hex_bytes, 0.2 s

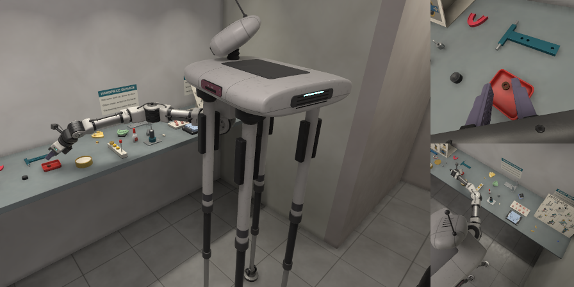R -798 676 1200, -75 66 8, 11 1 99, 29. Base. Camera 1595, 0 45 89, 100 -1 0

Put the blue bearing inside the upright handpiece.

8268117C27E17CB834B63800800800
